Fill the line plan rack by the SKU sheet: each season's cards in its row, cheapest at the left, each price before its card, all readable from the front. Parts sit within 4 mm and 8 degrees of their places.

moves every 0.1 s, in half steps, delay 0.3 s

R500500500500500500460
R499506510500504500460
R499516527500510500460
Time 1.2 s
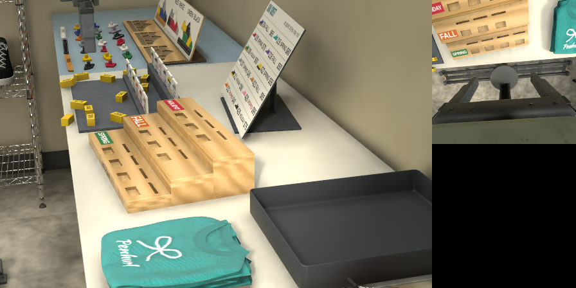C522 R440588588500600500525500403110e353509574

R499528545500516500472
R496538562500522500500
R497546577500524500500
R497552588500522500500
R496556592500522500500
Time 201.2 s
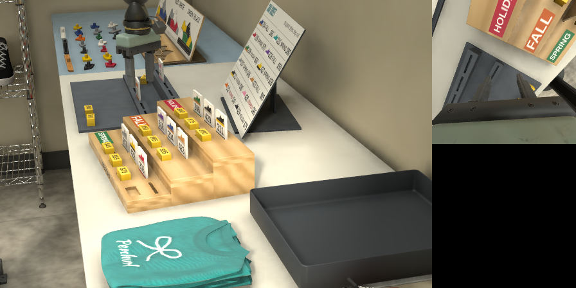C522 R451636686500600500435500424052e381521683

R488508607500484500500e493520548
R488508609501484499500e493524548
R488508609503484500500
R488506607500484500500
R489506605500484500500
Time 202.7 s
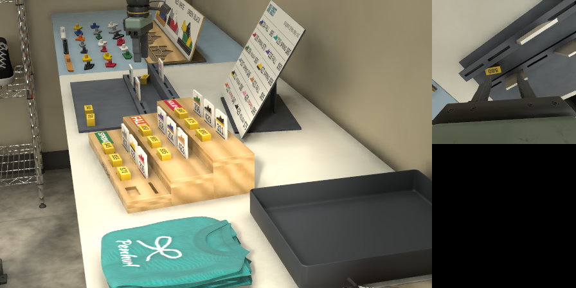C522 R441642776500600499477499403052e376552723

hold
hold
hold
R500518500
R500534500
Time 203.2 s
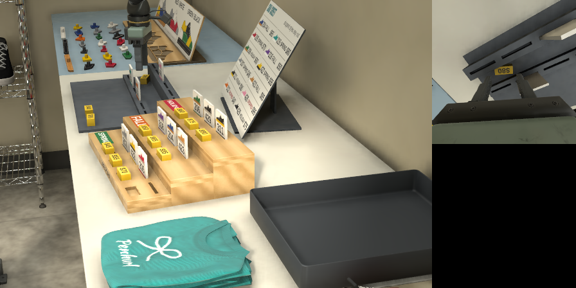C522 R440651784500600500487500401052e377562726

R500538500
R500530500
R500520500
R500512500
R500506500
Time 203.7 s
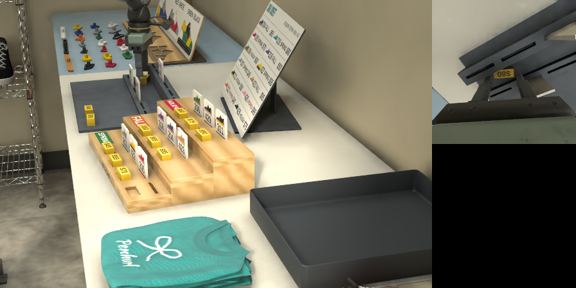C522 R440656784500600500487500401052e377566727

hold
R500500500499500499485
hold
hold
R500500500
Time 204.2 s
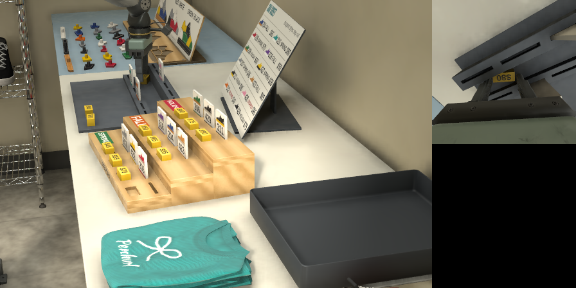C522 R440659784500600500487500401052e378568727

R500496500
R500480500
R500460500
R500436500
R500418500500504500500
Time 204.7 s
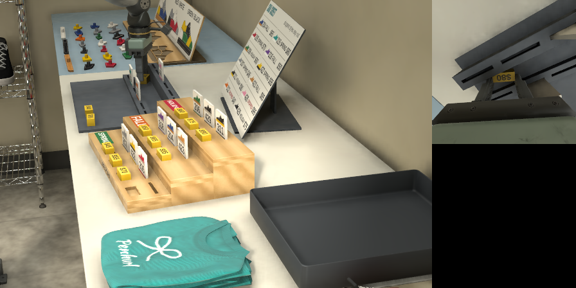C522 R440659784500600499487500401043e377568727

R500414494500514500500
R501420484500524500500
R504444460500532500500
R508468436500534500500
R508484412499534501500
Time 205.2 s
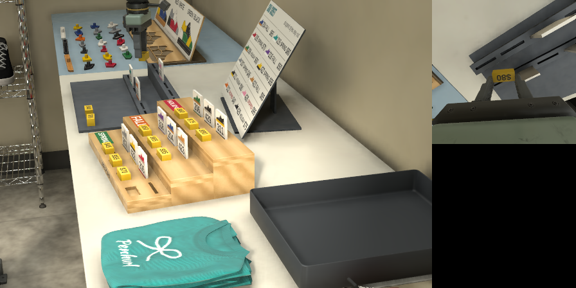C522 R440639783501600500480500402043e375556725

R509492396500536500500
R511494392500536500500
R511494389499534501500
R511498389499534501500
R511500389500534500500
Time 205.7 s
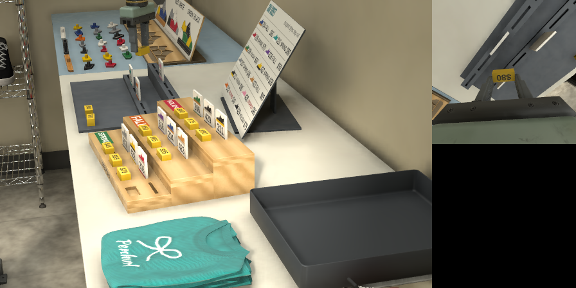C522 R442632761501600500448500414043e373537717

R511502389500536500500
R511504389500534500500
R512504391500534500500
R512504391500534500500
R511504389499536501500
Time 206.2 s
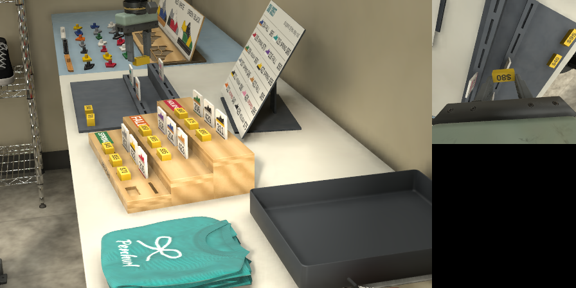C522 R445632730500600500423500436043e373525705

R511504389499536501500
R511504389500534500500
R509504391500534500500
R511504389500534500500
R512504391500534500500
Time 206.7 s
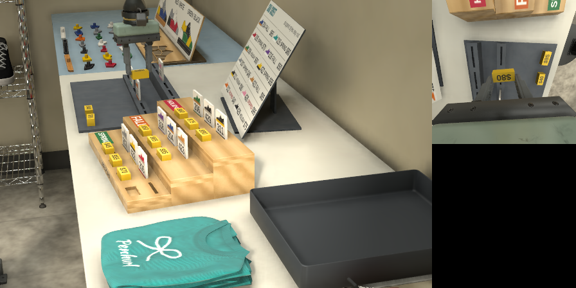C522 R448633702500600500407500463043e376521694

R511504389499536499500
R509504391499536499500
R509504391500534500500
R512504391500534500500
R511504389500534500500
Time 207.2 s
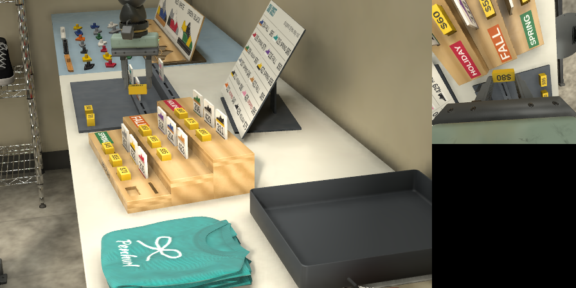C522 R451634668500600500400500500043e380520682

R511504389500534500500
R511506389500536500500
R512504391500536500500
R511504392500534500500
R512504391499534499500
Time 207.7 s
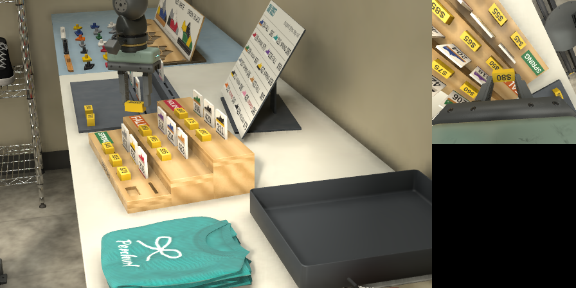C522 R455635637500600500405500533043e387524670

R511504389499534499500
R511506389500534500500
R509508391500534500500
R511512392499536499500
R510528399499536499500
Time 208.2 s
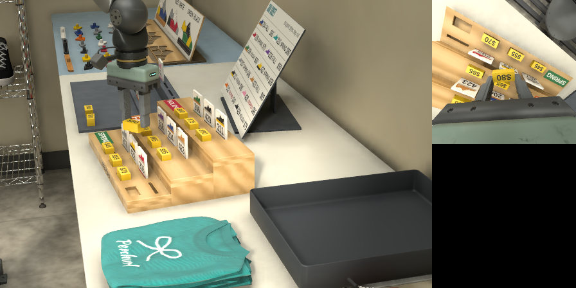C522 R457636609500600500420500560043e393533655

R508544412500534500500
R508548428500534500500
R505544442499534499500
R504536463499528499500
R502528480499520499500
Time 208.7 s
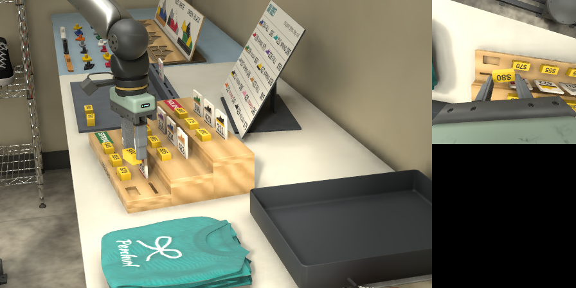C522 R460644579499600500447499585043e399549637

R503514491500510500500
hold
R500500500500500500500
hold
R500502500
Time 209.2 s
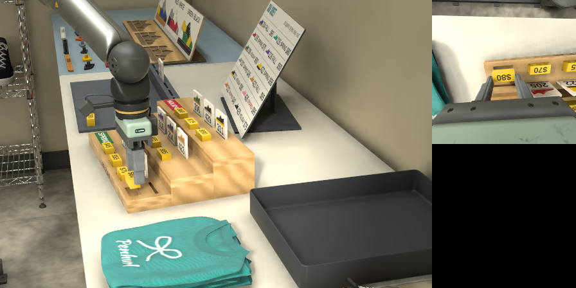C522 R461652572500600500465500594043e400560629

R497510500501500499500
R497518500
R499520499
R500518500
R499514501
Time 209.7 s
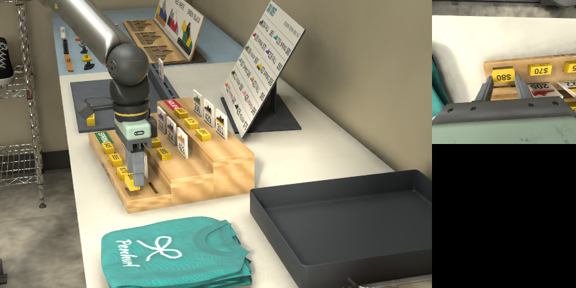C522 R461653572500600500465500594043e400560629

R500510500
R500506500
hold
hold
R500502500500500500523
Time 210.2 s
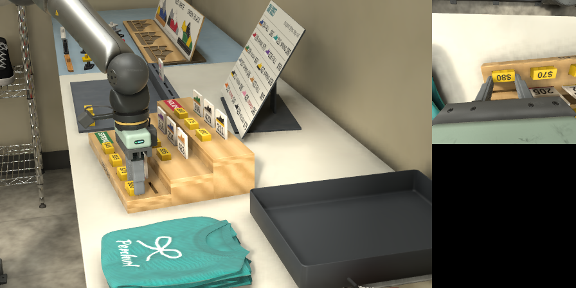C522 R461657571500600500465500594043e400563628

hold
hold
hold
R501492501
R500476506500498500500
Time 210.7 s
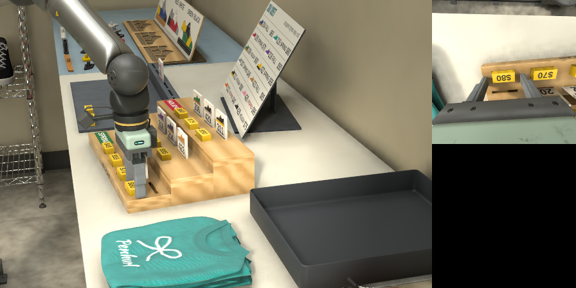C522 R461657572500600501465500594066e400563628

R496460516500494500500
R493448537500488500500e497446541
R493442560500482500500
R491446577500478500500
R489460588500478500461
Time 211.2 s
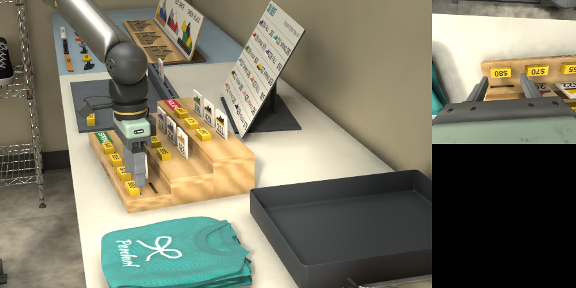C522 R460651574501600500462500592066e400559630

R488478601499480501500
R486494608499480501500
R485500609501478501500
R484500608501478501500
R485500609500480500500
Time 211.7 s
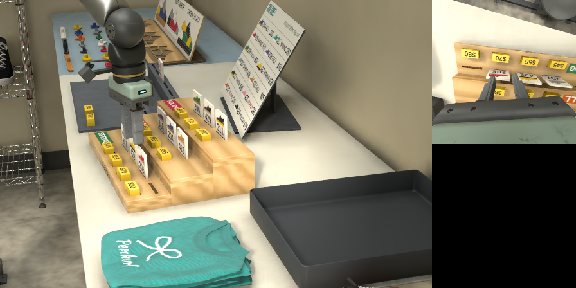C522 R457640598501600500444501583027e397540648

R485500609500480500500
R486500608501478501500
R486500608501478501500
R486500608500480500500
R485500607500480500500
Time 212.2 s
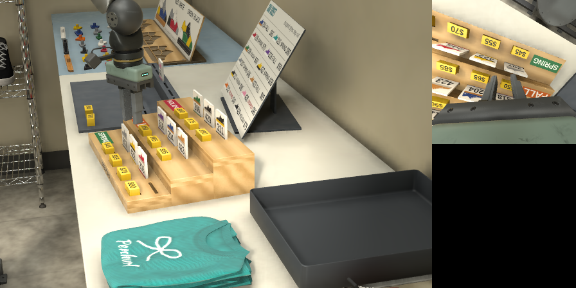C522 R453640629501600500428500570027e391529666

R485500609499478501500
R485500609499478501500
R485500609500480500500
R485500607500480500500
R486502608501478501500
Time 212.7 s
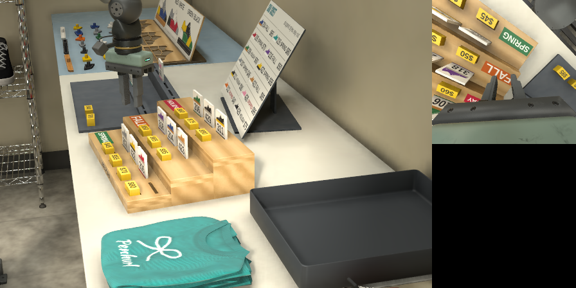C522 R449640656500600500416500555027e384524681

R486502608501478501500
R486500608500480500500
R485500609500480500500
R485502609500478500500
R486500608500478500500
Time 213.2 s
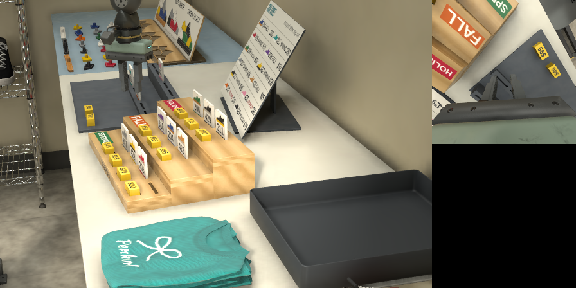C522 R444641689500600500406500535027e377523694

R485500609500478500500
R485500609500480500500
R486500608500480500500
R485500607501478499500
R486500608501478499500
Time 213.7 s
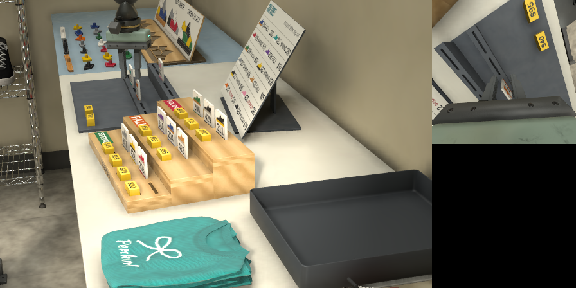C522 R441641717500600500401500516027e371525707

R486500608501480501500
R486502605501480501500
R486500597500478500500
R487500584500478500500
R491502568500480500500
